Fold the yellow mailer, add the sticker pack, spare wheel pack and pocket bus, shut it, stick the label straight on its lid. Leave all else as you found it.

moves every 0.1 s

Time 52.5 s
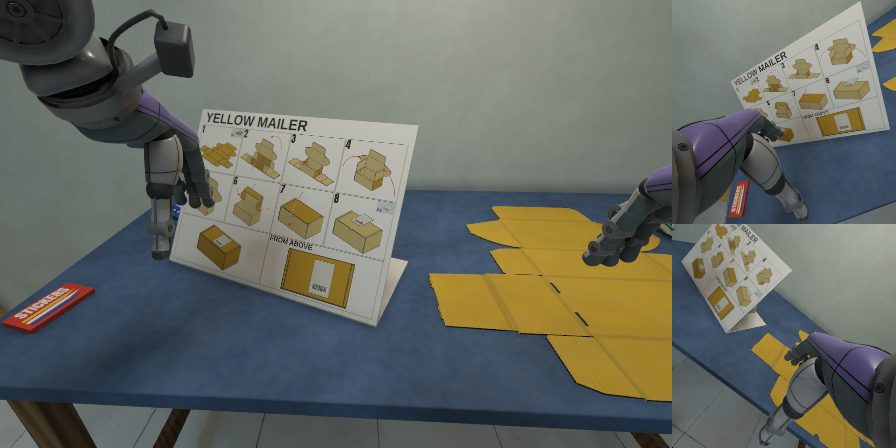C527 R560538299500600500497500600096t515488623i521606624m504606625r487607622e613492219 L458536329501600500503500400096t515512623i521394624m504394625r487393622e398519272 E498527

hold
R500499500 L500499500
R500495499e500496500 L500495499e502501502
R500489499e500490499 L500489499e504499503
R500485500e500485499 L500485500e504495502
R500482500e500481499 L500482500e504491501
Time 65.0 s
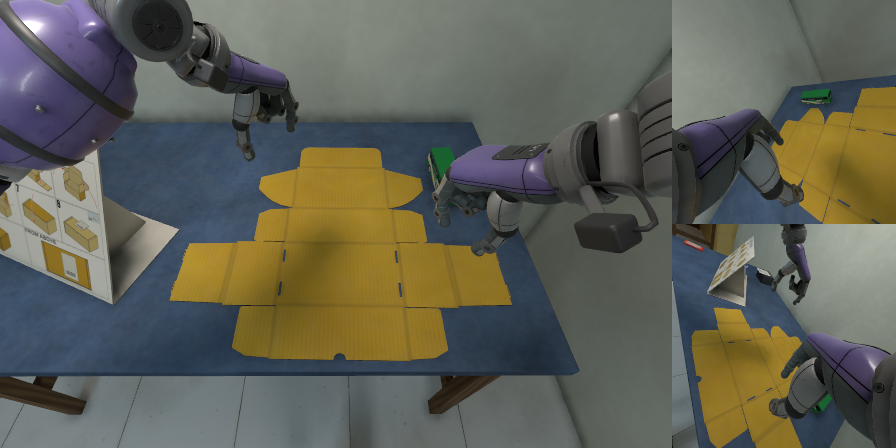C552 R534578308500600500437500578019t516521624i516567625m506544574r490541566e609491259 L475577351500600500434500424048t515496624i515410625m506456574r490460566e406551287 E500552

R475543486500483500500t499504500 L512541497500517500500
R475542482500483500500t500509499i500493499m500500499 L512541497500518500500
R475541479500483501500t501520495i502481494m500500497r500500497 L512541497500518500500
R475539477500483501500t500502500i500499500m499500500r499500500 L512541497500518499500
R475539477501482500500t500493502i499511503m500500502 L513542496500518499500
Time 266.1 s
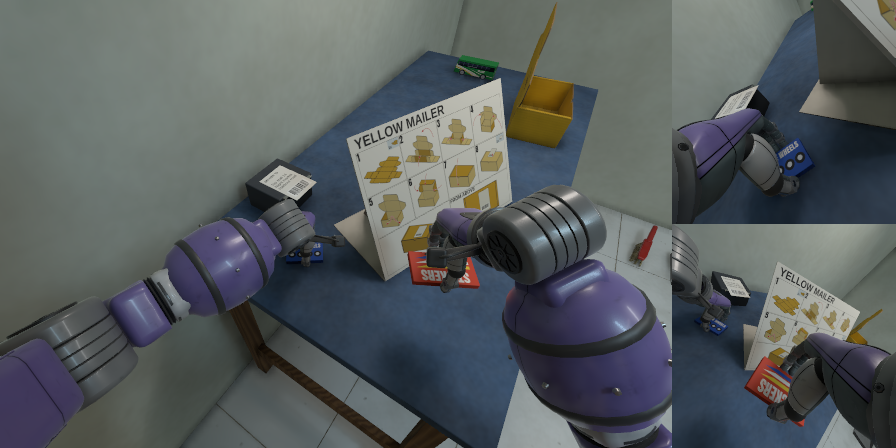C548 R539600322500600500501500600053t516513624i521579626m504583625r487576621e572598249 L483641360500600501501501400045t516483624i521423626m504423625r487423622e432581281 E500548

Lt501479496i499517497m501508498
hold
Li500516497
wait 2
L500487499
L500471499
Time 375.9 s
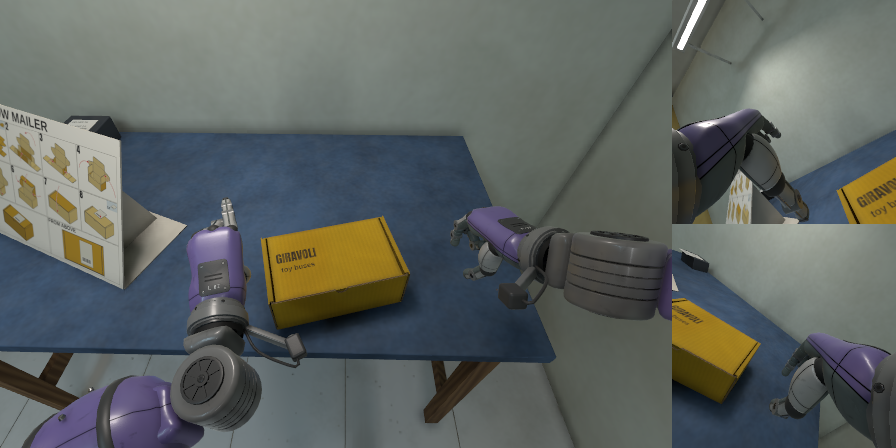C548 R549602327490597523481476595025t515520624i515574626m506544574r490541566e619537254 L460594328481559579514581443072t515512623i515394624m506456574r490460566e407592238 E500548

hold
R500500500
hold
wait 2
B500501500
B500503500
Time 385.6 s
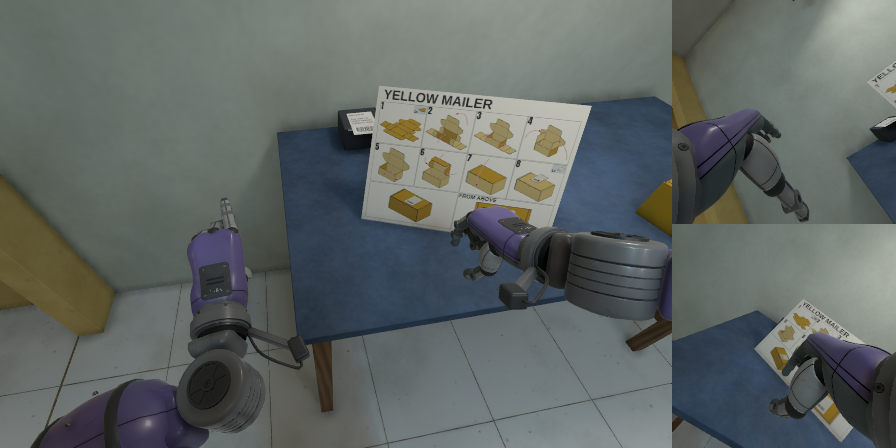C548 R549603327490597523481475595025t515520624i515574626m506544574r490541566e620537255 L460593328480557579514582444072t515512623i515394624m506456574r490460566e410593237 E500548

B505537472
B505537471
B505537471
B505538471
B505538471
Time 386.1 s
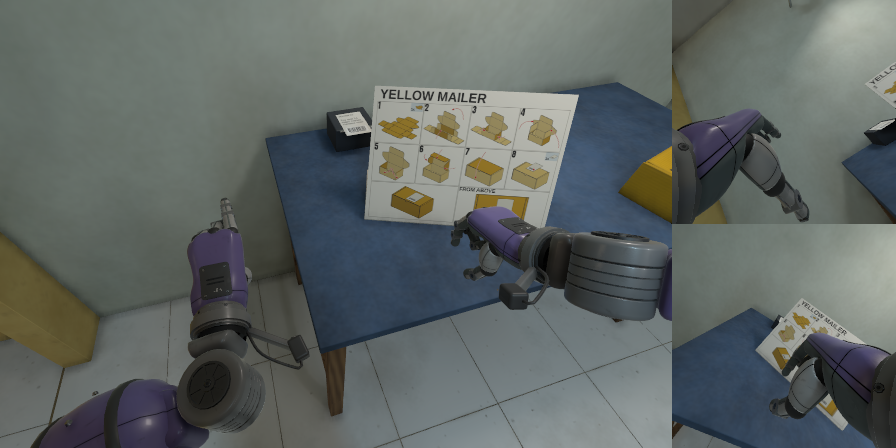C548 R549603327490597523481475595025t515520624i515574626m506544574r490541566e621537255 L460593328480557579514582444072t515512623i515394624m506456574r490460566e410593237 E500548

B505539470
B505539470
B505539471
B504537472
B504536473
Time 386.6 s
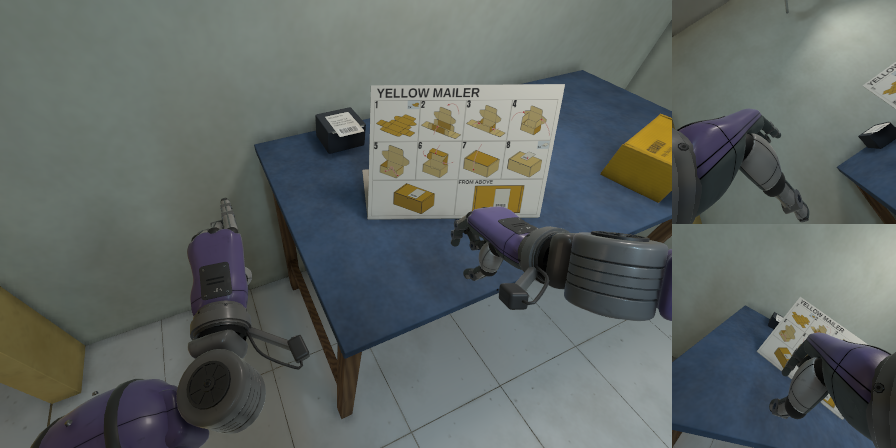C548 R549603327490597523481475595025t515520624i515574626m506544574r490541566e621537255 L460594328480557579514582444072t515512623i515394624m506456574r490460566e410593237 E500548

B504534474
B504532475
B504530477
B504528479
B503526480
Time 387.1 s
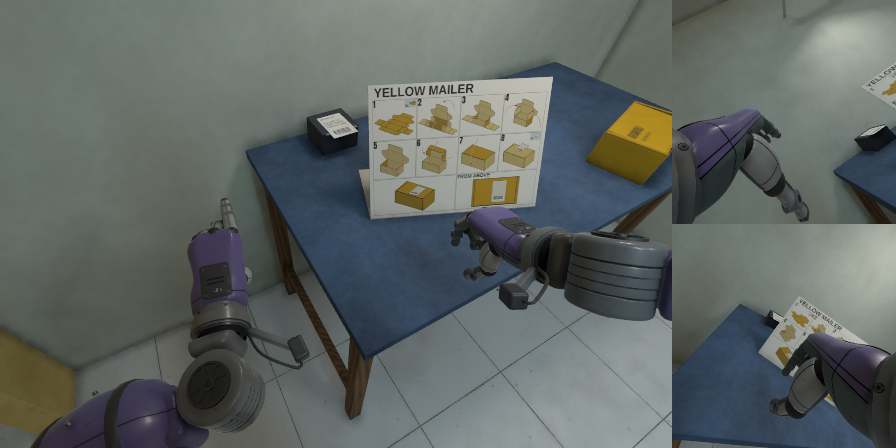C548 R549603327490597523481475595025t515520624i515574626m506544574r490541566e620537255 L460594328480557579514582444072t515512623i515394624m506456574r490460566e409593237 E500548

B503524481
B502522483
B502518487
B502515489
B501512491
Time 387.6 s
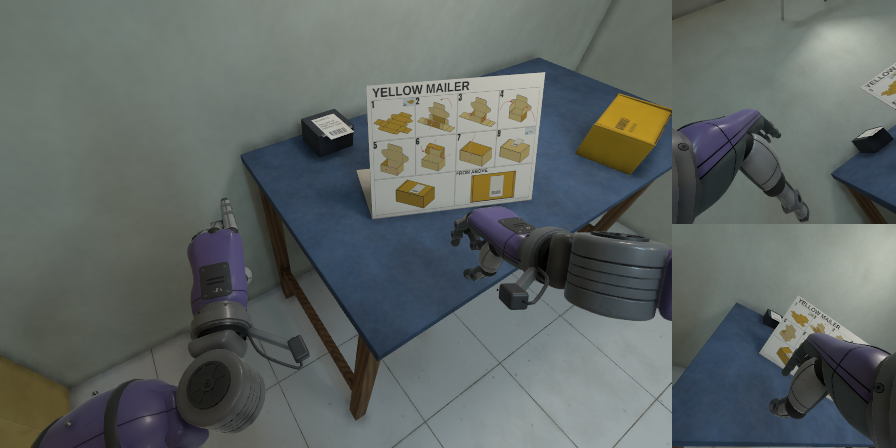C548 R549603327490597523481475595025t515520624i515574626m506544574r490541566e620537254 L460594328480557579514582444072t515512623i515394624m506456574r490460566e409593237 E500548

B501509493
B501506495
hold
B501502498
B503504496
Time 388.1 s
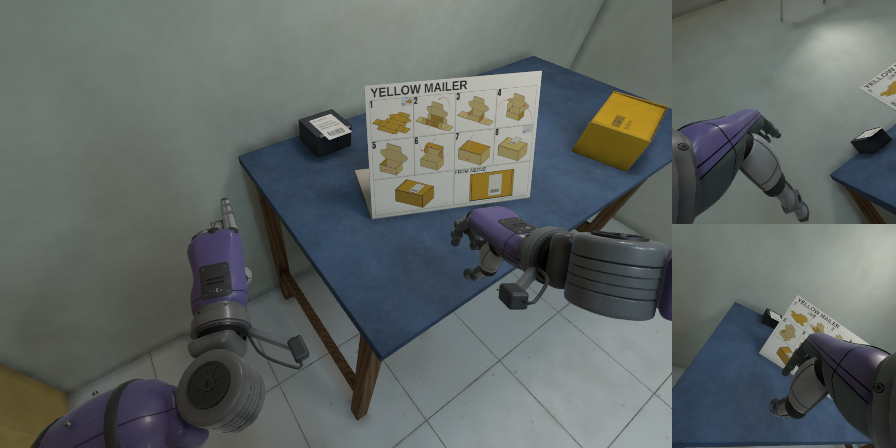C548 R549603327490597523481475595025t515520624i515574626m506544574r490541566e619537254 L460593328480557579514582444072t515512623i515394624m506456574r490460566e408593238 E500548

B505508492
B508513488
B511517484
B513520481
B515522478
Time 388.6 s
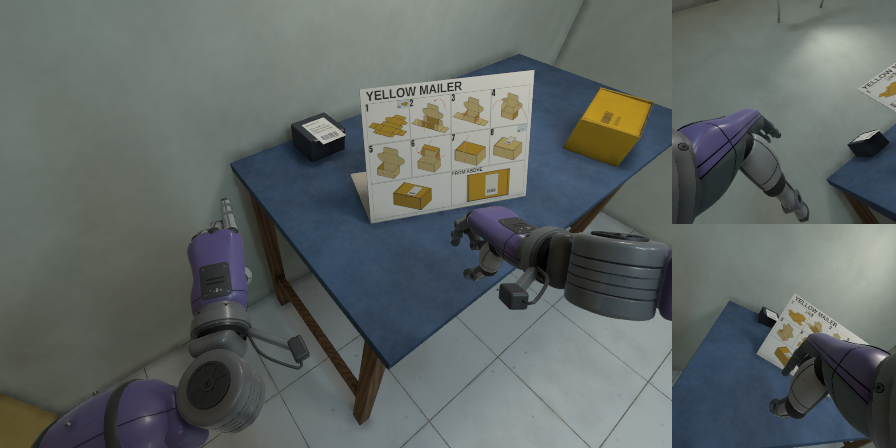C548 R549603327490597523481475595025t515520624i515574626m506544574r490541566e620537254 L460593328480557579514582444072t515512623i515394624m506456574r490460566e409593236 E500548

B518526474
B520529471
B521531469
B522532468
B524534466
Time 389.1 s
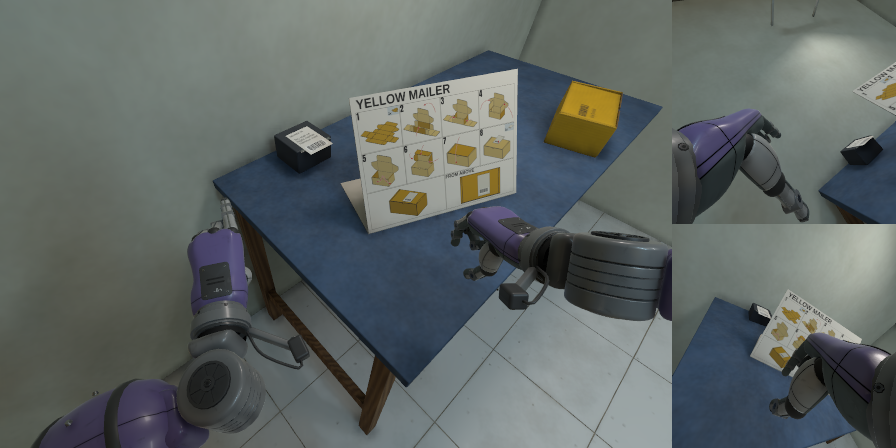C548 R549602327490597523481475595025t515520624i515574626m506544574r490541566e620537254 L460593328480557579514582444072t515512623i515394624m506456574r490460566e409593236 E500548

B525536464
B525536464
B526537463
B526537462
B526537462
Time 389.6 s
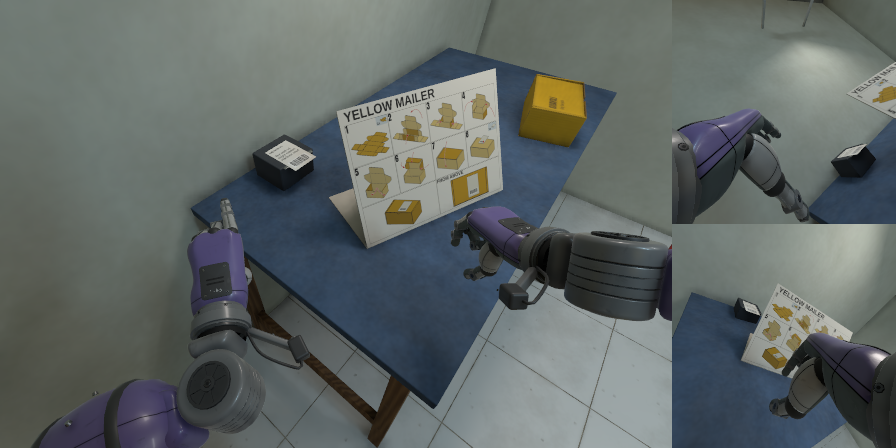C548 R549602327490597523481475595025t515520624i515574626m506544574r490541566e620537254 L460594328480557579514582444072t515512623i515394624m506456574r490460566e410593235 E500548

B525536465
B524535466
B523534466
B522532467
B521530470
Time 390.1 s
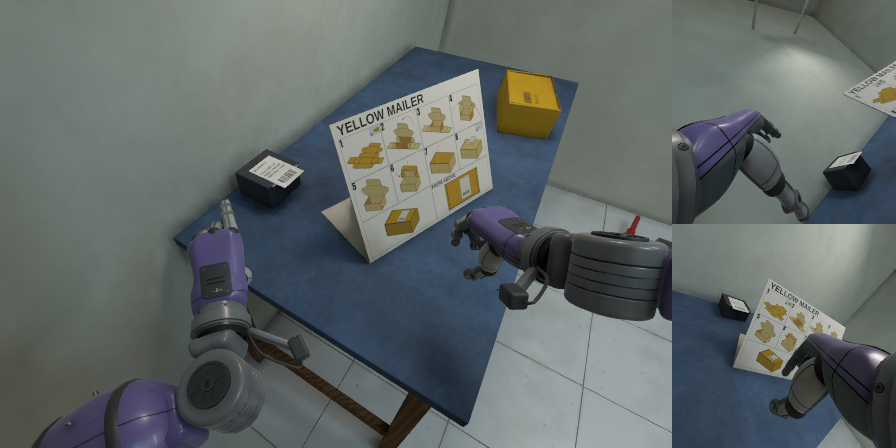C548 R549602327490597523481475595025t515520624i515574626m506544574r490541566e620537254 L460594328480557579514582444072t515512623i515394624m506456574r490460566e410593236 E500548

B519527472
B517525475
B515522479
B512518482
B510515485
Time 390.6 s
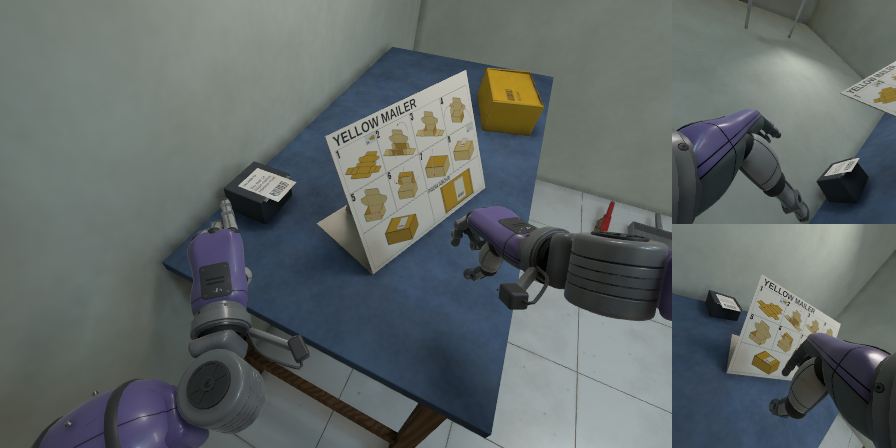C548 R549603327490597523481476595025t515520624i515574626m506544574r490541566e620537254 L460594328480557579514582444072t515512623i515394624m506456574r490460566e409593237 E500548

B507511489
B505508492
hold
hold
hold
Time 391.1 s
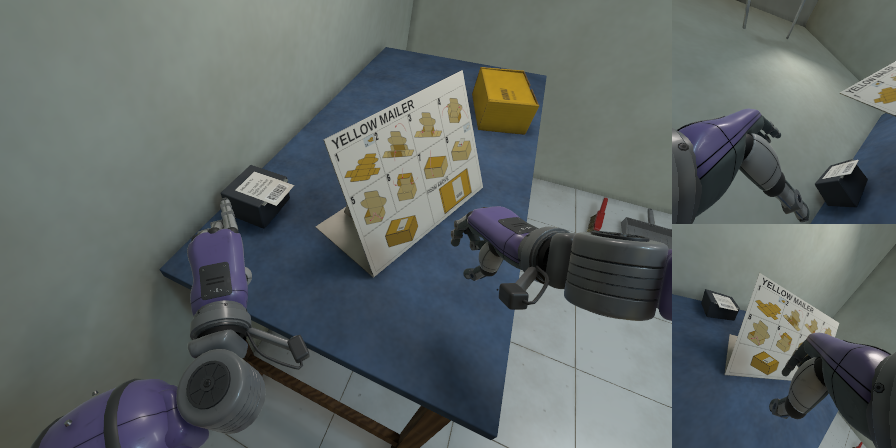C548 R549603327490597523481476595025t515520624i515574626m506544574r490541566e619537254 L460594328480557579514582444072t515512623i515394624m506456574r490460566e408593238 E500548

hold
hold
hold
Lm500500501
Li502500500m499499514r500501506
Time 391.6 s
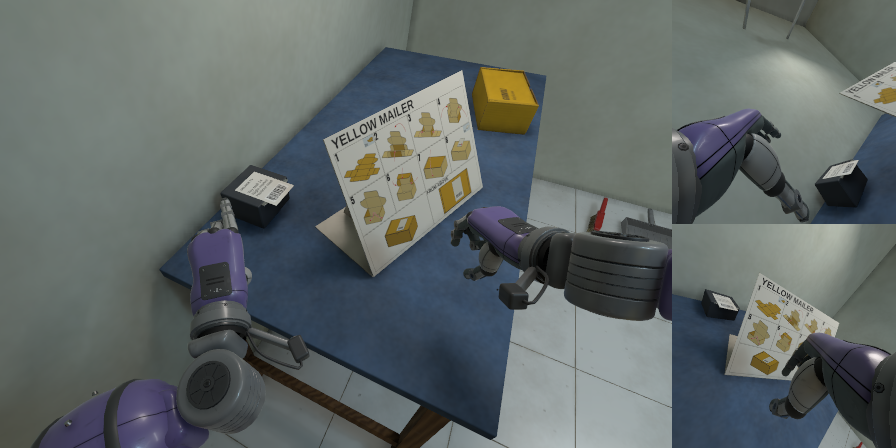C548 R549603327490597523481476595025t515520624i515574626m506544574r490541566e619537254 L460594328480557579514582444072t515512623i516394624m506456575r490460566e408593238 E500548

Li504500500m498485536r499496530
Li505499500m498455546r498474550
Lm499447532r495438545
Lm500458513r498439522
Lm500478501r501468503
